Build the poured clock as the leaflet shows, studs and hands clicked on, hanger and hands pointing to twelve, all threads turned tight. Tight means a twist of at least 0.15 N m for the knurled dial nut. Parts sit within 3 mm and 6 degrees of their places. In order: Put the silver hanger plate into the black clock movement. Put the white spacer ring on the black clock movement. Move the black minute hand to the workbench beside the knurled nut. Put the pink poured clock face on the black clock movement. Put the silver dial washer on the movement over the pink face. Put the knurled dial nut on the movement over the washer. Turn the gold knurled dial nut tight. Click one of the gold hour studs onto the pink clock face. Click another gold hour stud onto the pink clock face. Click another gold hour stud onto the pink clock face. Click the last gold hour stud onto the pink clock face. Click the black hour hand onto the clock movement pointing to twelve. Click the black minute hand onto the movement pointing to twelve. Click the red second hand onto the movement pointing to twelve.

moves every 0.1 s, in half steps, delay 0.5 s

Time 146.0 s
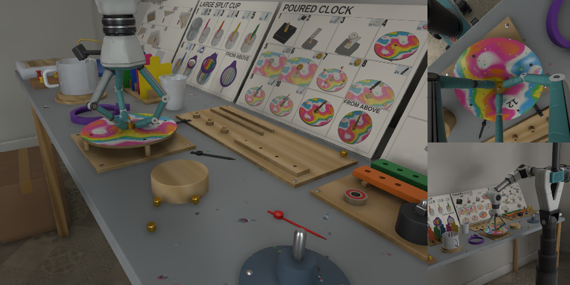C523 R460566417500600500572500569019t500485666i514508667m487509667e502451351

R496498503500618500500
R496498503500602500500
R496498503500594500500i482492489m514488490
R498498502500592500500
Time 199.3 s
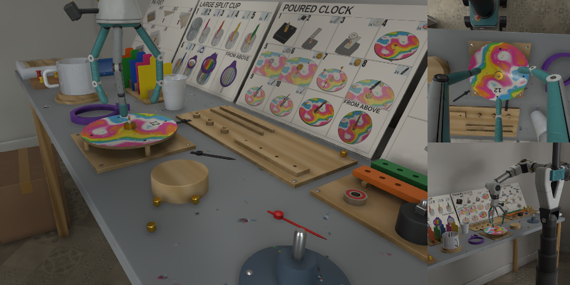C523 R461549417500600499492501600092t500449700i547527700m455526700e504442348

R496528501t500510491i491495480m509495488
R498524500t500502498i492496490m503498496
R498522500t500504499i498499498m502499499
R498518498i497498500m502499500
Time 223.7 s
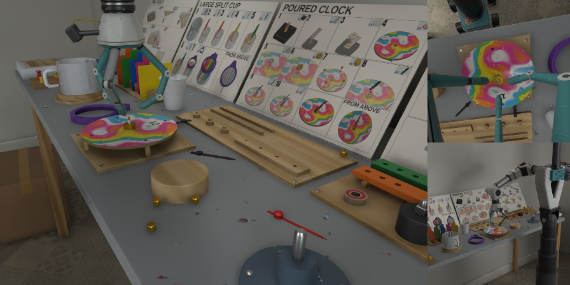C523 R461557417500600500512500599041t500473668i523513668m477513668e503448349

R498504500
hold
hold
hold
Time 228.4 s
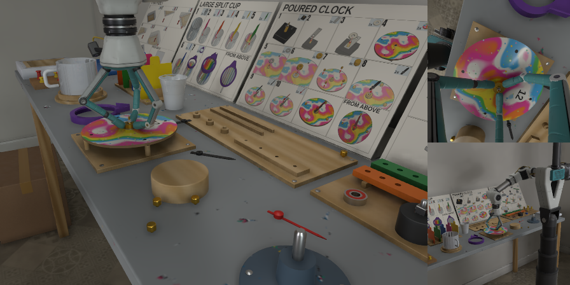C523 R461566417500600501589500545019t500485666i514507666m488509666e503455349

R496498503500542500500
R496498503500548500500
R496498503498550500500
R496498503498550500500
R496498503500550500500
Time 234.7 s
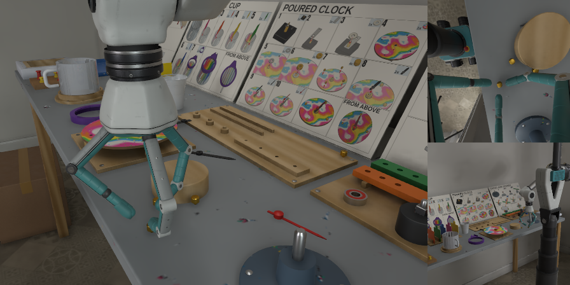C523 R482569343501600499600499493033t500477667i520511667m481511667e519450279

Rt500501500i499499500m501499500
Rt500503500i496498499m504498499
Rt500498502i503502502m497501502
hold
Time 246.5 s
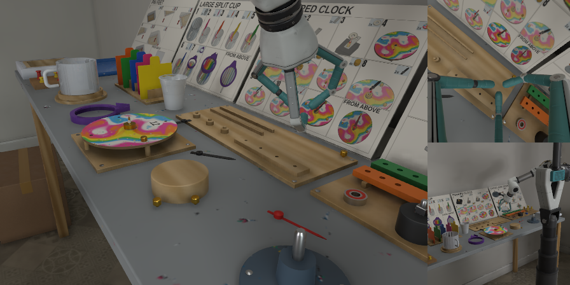C523 R550549394532588534565505424019t500484667i514508667m487508668e520445293

R499556506483508517500
R496534501491504508500
hold
hold
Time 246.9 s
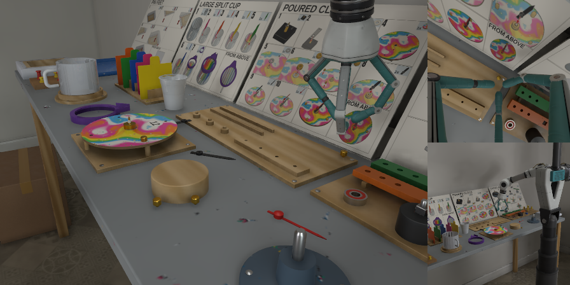C523 R563558394510599511553504415019t500484667i514508667m487508668e518456314

hold
hold
R498498500
hold
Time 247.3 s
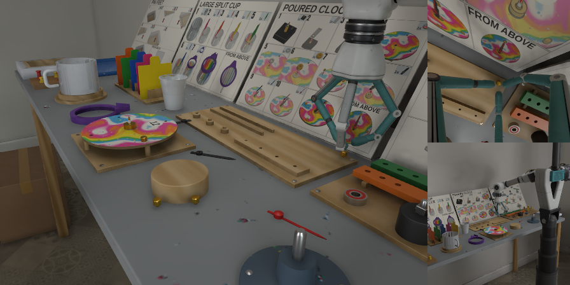C523 R563567394500600500548501412019t500484667i514508667m487508668e513464325

R498500500
R496506503
R496512503
R497514505
R498514502
R498512502
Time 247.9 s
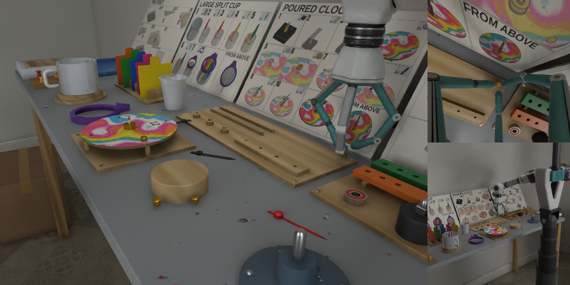C523 R563568394500600500548500412019t500484667i514508667m487508668e513464326

R498510500
hold
hold
hold
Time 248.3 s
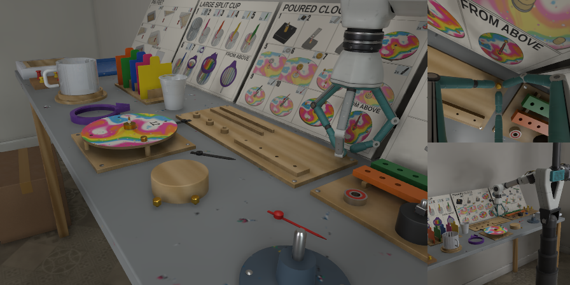C523 R563570395500600500548500412019t500484667i514508667m487508668e512466327

hold
hold
R496496499
hold
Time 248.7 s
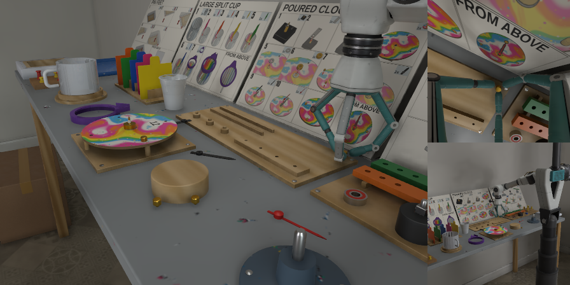C523 R563572395500600500548500412019t500484667i514508667m487508668e512467328

Ri500501501
R496496499i500500501
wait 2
Rt500502500i498499500m502499500
Rt500505500i495497500m505497500
Rt500505500
Rt500505500i495497499m505497500
Rt500501500i498499499m501499499
Rt500503498i495497497m505497497
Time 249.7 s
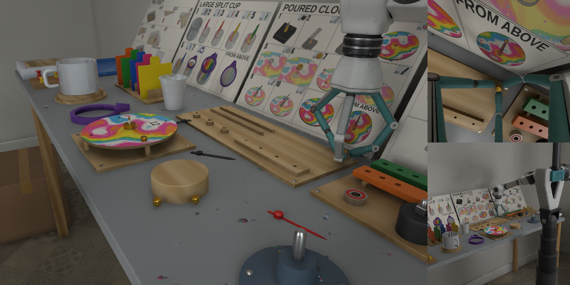C523 R563572395500600500548500412018t500485667i513508668m487507668e512467328

Rt500506496i492496495m508496495
Rt500507495i491495494m509495494
hold
hold
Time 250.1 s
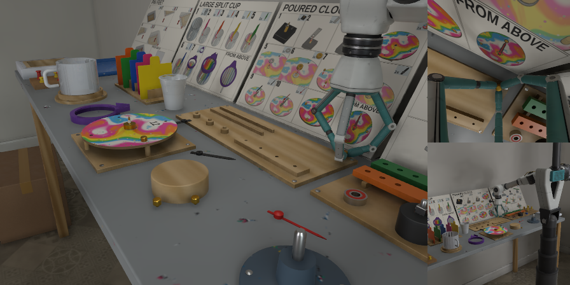C523 R563572395500600500548500412009t500489668i509505668m491505668e512467328

R481486505t500505497
R463478510
R433472523
R408474532
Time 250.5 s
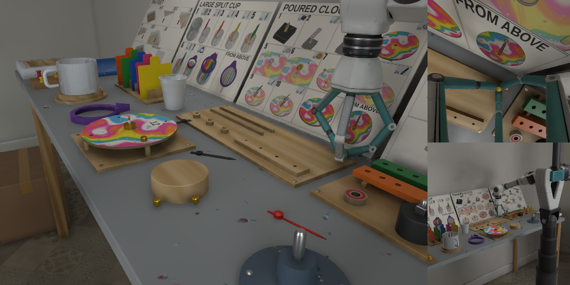C523 R563572395500600500548500412007t500490666i509505667m491505667e512467328

R385476541
R374480545
R368482546
R366486547
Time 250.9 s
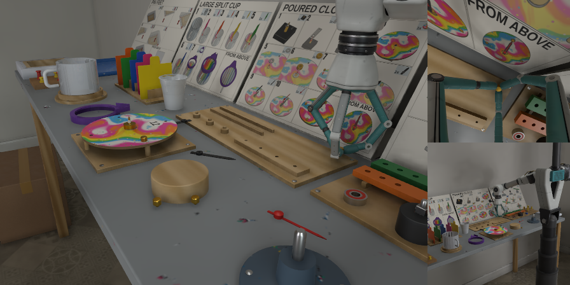C523 R560570396500600500548500412007t500490666i509505667m491505667e513466327

R364486549e492476528
R364486549
R364486549
R366486549
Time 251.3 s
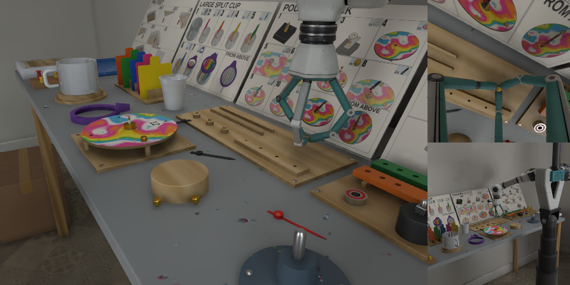C523 R542567403500600500548500412007t500490666i509505667m491505667e514460325

R364488549
R364488549
R364486549
R366486549
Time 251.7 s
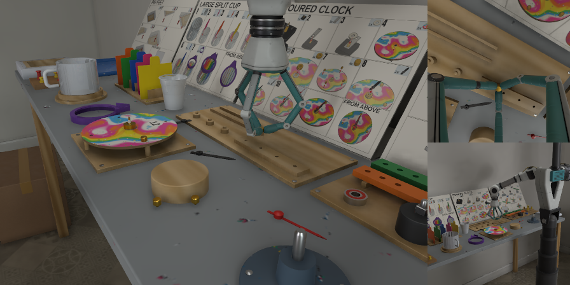C523 R524565409500600500548500412007t500490666i509505667m491505667e514457328

R376488545
R387490541
R406490534
R427492526i493496496m508496495
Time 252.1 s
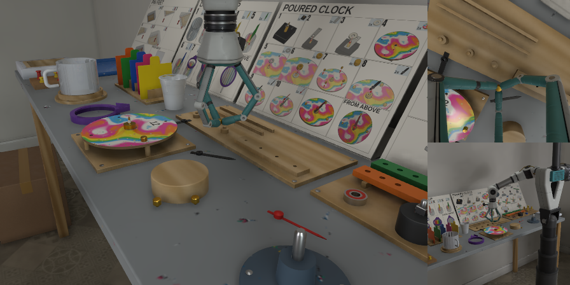C523 R504564417500600500548500412007t500490666i509505667m491505667e511454335

R452494516
hold
hold
hold
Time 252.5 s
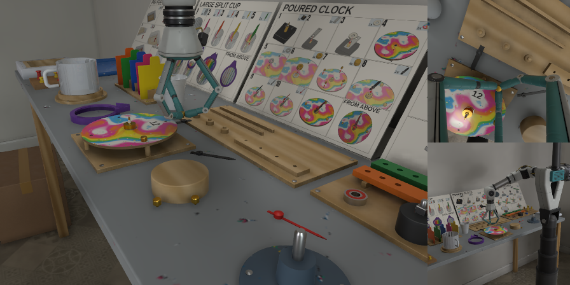C523 R483562425500600500548500412007t500490666i509505667m491505667e505453346

hold
R496506501
R496514501
R496520501
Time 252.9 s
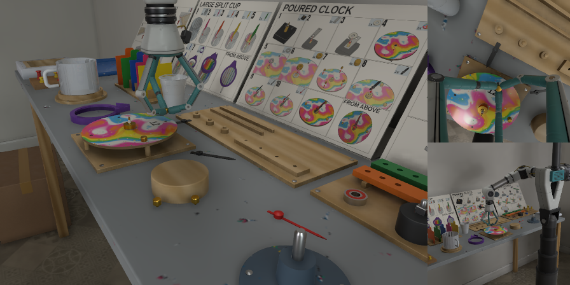C523 R478562427500600500548500412007t500490666i509505667m492505667e503453349

R496520501
R496518501
R496516501
hold
hold
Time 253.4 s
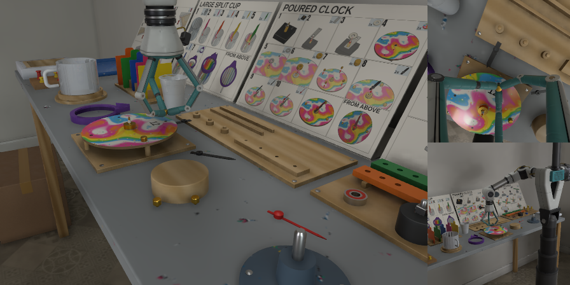C523 R478563427500600500548500412007t500490666i509505667m492505667e502454349

R498500500
hold
hold
hold
